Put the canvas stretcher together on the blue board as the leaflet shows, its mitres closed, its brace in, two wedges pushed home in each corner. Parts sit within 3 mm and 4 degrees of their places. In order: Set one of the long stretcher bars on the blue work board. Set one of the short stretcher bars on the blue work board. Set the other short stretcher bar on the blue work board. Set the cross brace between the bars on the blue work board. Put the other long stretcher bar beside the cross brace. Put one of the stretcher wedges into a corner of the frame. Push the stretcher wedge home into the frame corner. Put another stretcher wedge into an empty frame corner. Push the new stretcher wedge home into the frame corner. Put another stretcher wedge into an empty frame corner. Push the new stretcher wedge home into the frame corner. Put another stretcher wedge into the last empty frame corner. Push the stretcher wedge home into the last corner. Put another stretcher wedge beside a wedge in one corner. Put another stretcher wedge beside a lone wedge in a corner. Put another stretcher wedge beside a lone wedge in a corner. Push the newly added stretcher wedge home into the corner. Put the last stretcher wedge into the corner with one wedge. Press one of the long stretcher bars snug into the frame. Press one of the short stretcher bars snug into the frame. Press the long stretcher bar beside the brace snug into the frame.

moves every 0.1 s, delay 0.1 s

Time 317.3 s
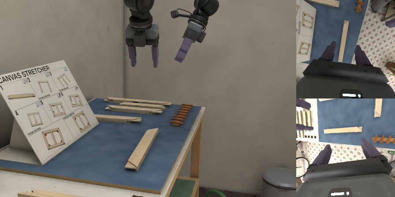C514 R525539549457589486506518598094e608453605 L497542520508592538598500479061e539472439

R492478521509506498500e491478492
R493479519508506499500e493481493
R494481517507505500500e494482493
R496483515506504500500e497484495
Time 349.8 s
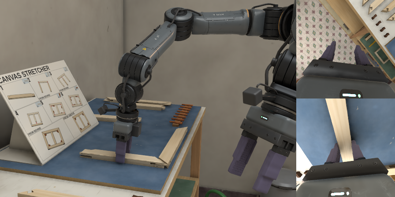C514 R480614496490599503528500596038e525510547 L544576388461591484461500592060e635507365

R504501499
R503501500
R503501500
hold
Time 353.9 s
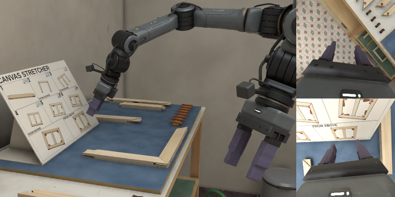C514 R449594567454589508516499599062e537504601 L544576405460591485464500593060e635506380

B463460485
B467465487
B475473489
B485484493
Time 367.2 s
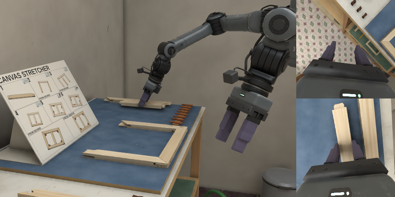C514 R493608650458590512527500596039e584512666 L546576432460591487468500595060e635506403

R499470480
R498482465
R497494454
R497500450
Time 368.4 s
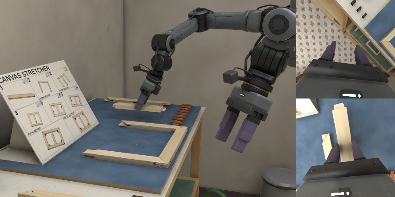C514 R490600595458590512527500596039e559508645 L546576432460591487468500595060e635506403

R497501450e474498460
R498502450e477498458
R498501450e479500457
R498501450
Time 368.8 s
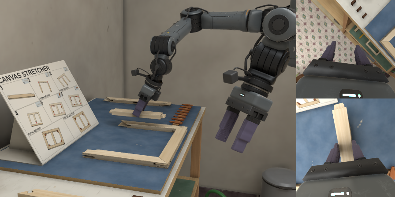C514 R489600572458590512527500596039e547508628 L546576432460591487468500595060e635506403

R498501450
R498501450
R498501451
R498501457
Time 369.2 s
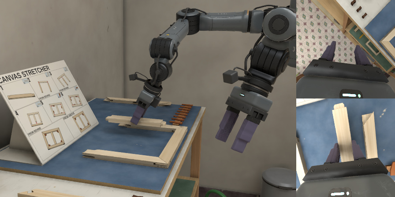C514 R488601550458590512527500596039e541509608 L546576432460591487468500595060e635506403

R498500464499500500500
R499500476
R500501486500500500500
R500500493
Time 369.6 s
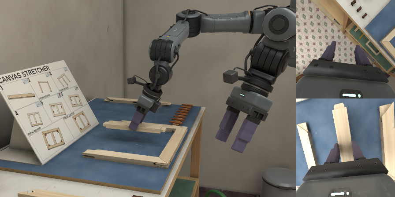C514 R488601536458590511528501596039e539511592 L546576432460591487468500595060e635506403

hold
hold
hold
R499510501
R499520501e500506496
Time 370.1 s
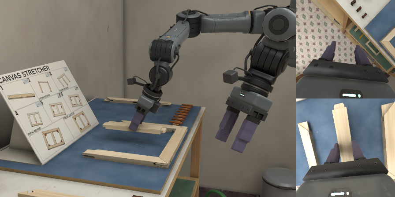C514 R487602535458590511527501596039e539512591 L546576432460591487468500595060e635506403

R500523501e501510494
R500519500e501511496
R500516501e501509496
R501512501
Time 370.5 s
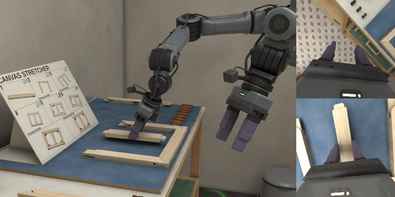C514 R487610536459590511528501596039e539515589 L546576432460590487468500595060e635506403

R503505499
R506501498
R509501497
R510501498
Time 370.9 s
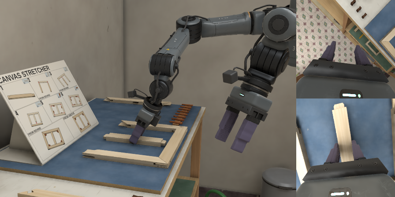C514 R489613535458590511527501596039e540517589 L545576432460591487468500595060e635506403

R509501498
R508501498
R506501498
R505501499
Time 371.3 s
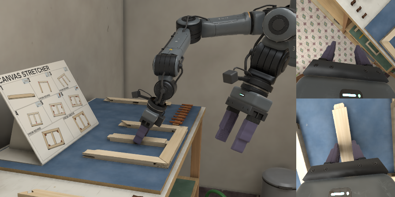C514 R492613534458590511528501596039e540517589 L546576432460591487468500595060e635506403

R504501499
hold
R502501500
hold
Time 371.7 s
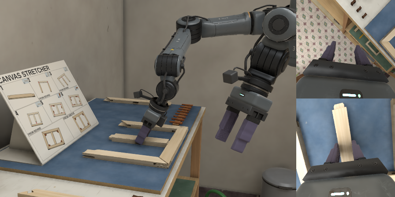C514 R493613534458590511528501596039e540517589 L546576432460591487468500595060e635506403

hold
hold
R501501500500500500521
hold
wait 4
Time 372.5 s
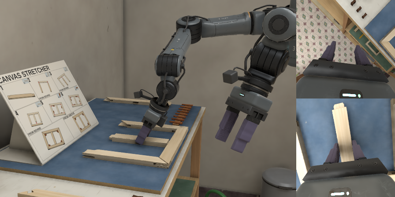C514 R494613534458590512527500596049e540517589 L546576432460591487468500595060e635506403

hold
hold
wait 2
R500485500
R500469501
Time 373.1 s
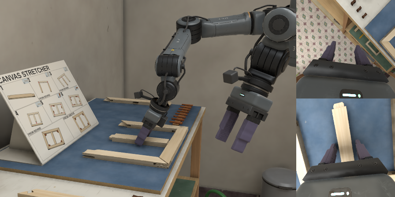C514 R494613534458590511527501596060e540517589 L546576432460591487468500595060e635506403

R499463507e498475511
R500466517e499471516
R501476532e502476530
R502488546
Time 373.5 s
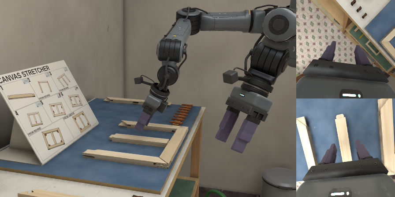C514 R494599537458590511527501596060e539507594 L546576432460591487468500595060e635507403

R502496553
R502499554501500500500
R502499554
R502499554
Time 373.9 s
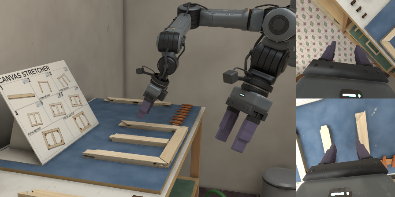C514 R494595559458590512527500596060e543504615 L546576432460591487468500595060e635506403

R502500554
R502500554e526500546
R502500553e528499543
R502499554500500501500
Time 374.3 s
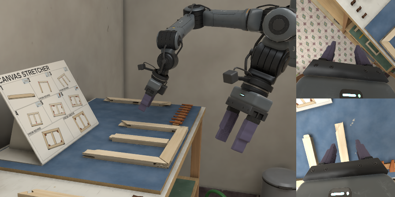C514 R496595586458590512527500596060e556504641 L546576432460591487468500595060e635507403

R502499554
R502500554
R502499553
R502499553
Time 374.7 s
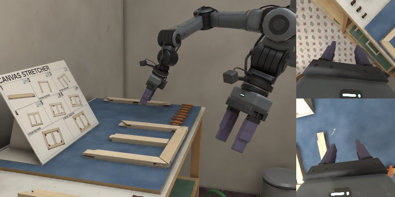C514 R497595607457590512527500596060e567507654 L546576432460591487468500595060e635506403

R502500554
R502500554
R502499554
R501499554501500501500
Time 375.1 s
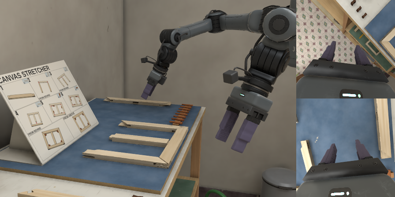C514 R498595634457590512527500596060e587512668 L546576432460591487468500595060e635506403

R501499553
R502500553e525508509
R502499548e521509507
R502499540
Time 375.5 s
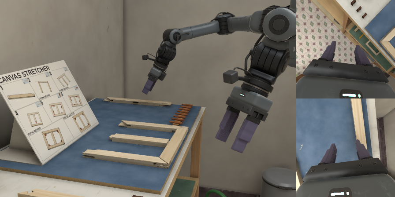C514 R498594655456589513527500596060e596514671 L546576432460591487468500595060e635506403

R501500528
R501500517
R500499508
hold
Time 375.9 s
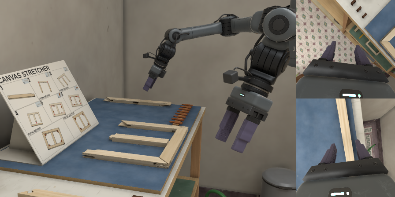C514 R499594668456589512527500596060e600515673 L546576432460591487468500595060e635506403

hold
hold
R500512500
R500523500
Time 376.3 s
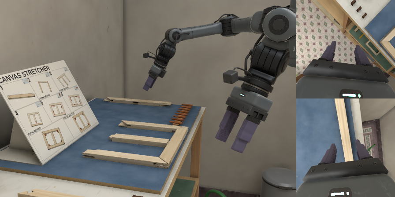C514 R499594668456589513527500596060e600515673 L546576432460591487468500595060e635506403

R500527499500500501500
R499526499
R501525500
R500521500
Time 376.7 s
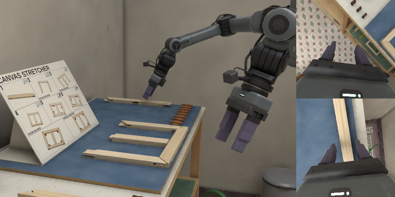C514 R499608668456589513527500596060e597514671 L546576432460591487468500595060e635506403

R500516500
R500511500
hold
R500501500
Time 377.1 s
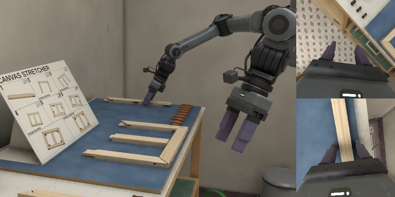C514 R499613668456589513527500596060e594514671 L546576432460591487468500595060e635506403

R500500500500500500460
R500500500500500500460
R500500500500500500460
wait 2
R500500500500500500460
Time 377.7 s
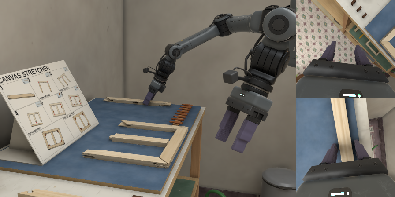C514 R499613668456589513527500596041e594514671 L546576432460591487468500595060e635506403

R500500500500500500462
hold
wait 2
R500485500
R502470499
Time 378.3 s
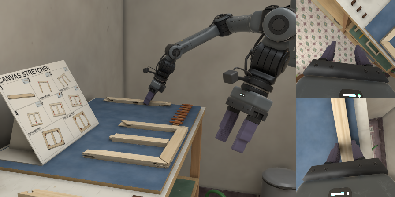C514 R499613668455589513527500596038e594514671 L546576432460591487468500595060e635506403

R510465498
R521469495
R535480490
R545491487
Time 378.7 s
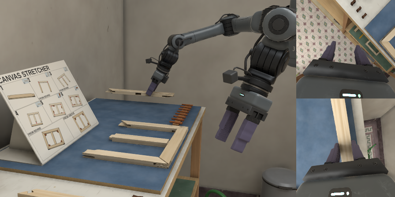C514 R504599667455589513527500596038e604515674 L546576432460591487468500595060e635506403

R550497486e546505505
R550498485e546506502
R548498482500499500500e545504500
R544498478500497500500e540501498
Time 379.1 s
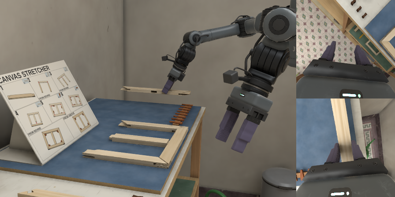C514 R527596660455589513527500596038e628517676 L546576432460591487468500595060e635506403

R525499468500491500500e520500499
R501501458500484500500e492500500
R479501455499481500500e469499501
R468502457499481500500e456498500
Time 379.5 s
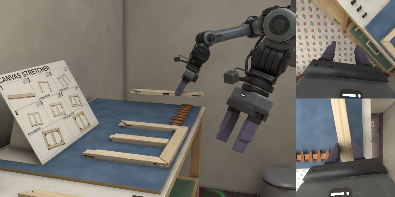C514 R534596645454589505510499599038e628517676 L546576432460591487468500595060e635506403

R464502459500482500500e451497499
R464502460500482500500e450497495
R463501460500482501500e451495492
R464502461500482501500e452493489
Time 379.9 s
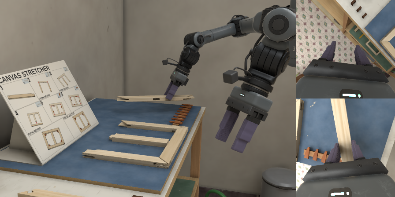C514 R519597627455589492482500598038e605515674 L546576432460591487468500595060e635506403

R465502461500482500500e452492486
R465502460500482500500
R464501460500482501500
R465502461500482501500
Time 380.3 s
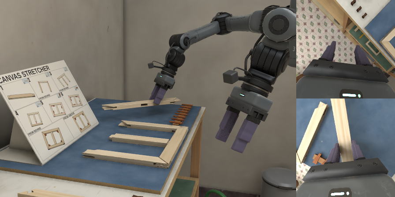C514 R505598611458589481459500591038e589512668 L546576432460591487468500595060e635506403

R466502461499482500500
R466501461499482500500
R465501461500482501500e460494466
R465502461500482501500e460494462
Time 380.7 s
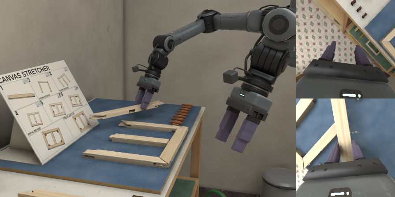C514 R487600592466589469432500574038e564509652 L546576432460591487468500595060e635506403

R465501461500482501500e463498458
R466502462500482500500e465501453
R466502462500482500500e467502447
R466502463500483501500e472504443
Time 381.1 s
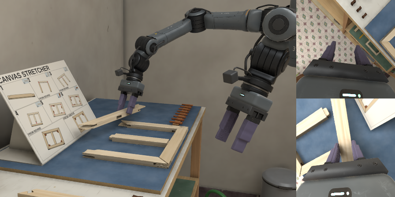C514 R472601575477589461414500551038e549509630 L546576432460591487468500595060e635506403

R470502467500485501500
R475502472500487500500
R482501481500491500500
R489500489500495501500
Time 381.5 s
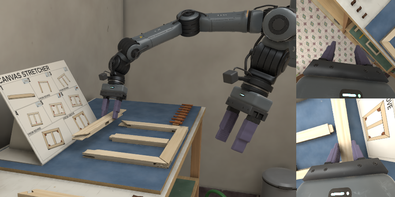C514 R461602562485589456405500532038e541512611 L546576432460591487468500595060e635506403

R494500496500498501500
hold
hold
hold
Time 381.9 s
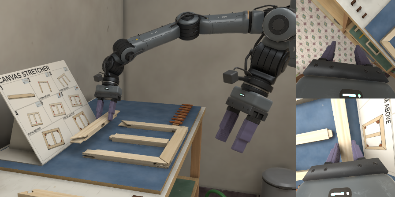C514 R458602559487589456404500528038e540514603 L546576432460591487468500595060e635506403

R501508501
R502518501
R503522501499501500500
R502519501
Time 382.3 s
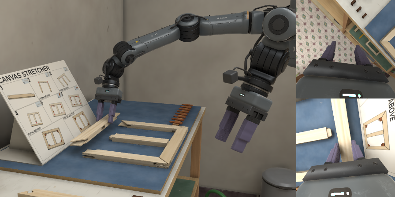C514 R458607559487589456404500528038e540518602 L546576432460591487468500595060e635506403

R500514501
R500510499
R504505499
R509501498
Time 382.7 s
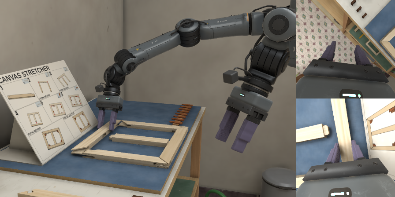C514 R459613559487588455404500529038e541520602 L546576432460591487468500595060e635506403

R511501498
R511501497
R512501497
R512501497
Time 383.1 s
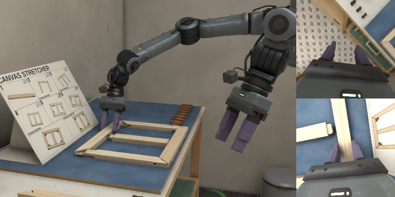C514 R462613558486588455404500529038e541518607 L546576432460591487468500595060e635506403

R512501497
R511501497
R508500497
R505500498
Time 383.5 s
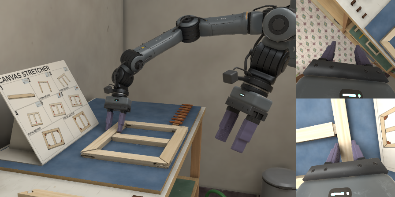C514 R468613556486588455404500529038e542516613 L546576432460591487468500595060e635506403

R503500499
R502500499
R502500499
hold
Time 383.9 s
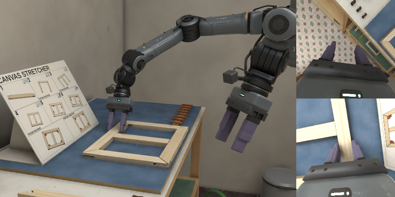C514 R469613556486588455404500529038e542516613 L546576432460591487468500595060e635506403

hold
hold
R500500500500500500522
hold
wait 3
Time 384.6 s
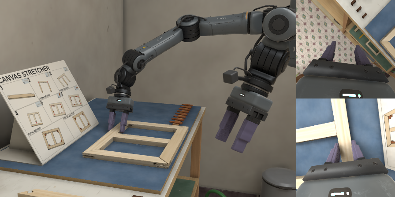C514 R469613556487588455404500529043e542516613 L546576432460591487468500595060e635506403

hold
hold
hold
R500487500 L506515518505492493491
R500473500 L513529537511484486481
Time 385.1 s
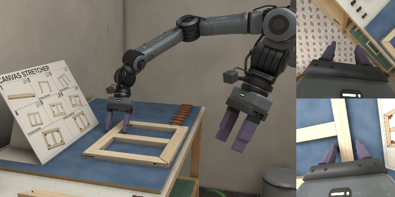C514 R469613556487588455404500529060e542516613 L546576432460591487468500595060e635506403

R500465500500501500500 L514534545512481484500
R505465497501503499500 L515532542510481484474
R515468488502509498500 L515529536508483484500
R522471481502514498500 L512524531506486486491
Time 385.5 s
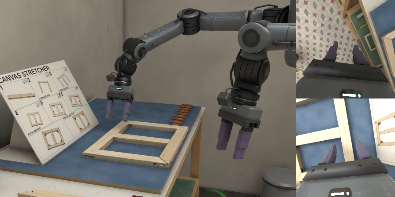C514 R471597555485589457405500533060e544506620 L553591451487599496441495581034e619514414

R528476478502517498500 L508517523504490491500
R532480475502520498500 L505510514502494494500e485458514
R533482472502521499500 L503505505e488440512
R532481472502521500500
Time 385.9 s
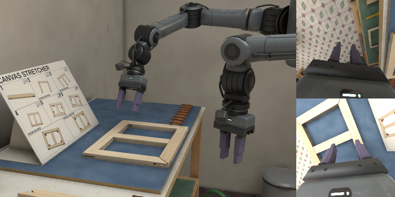C514 R484587544477591465418501558060e546502623 L556598460500600500431500572032e612503421

R533482474501521499500
R532482475500520500500e495488483
R527484477500518500500e495487481 L500500500500500500500
R522487481500515500500
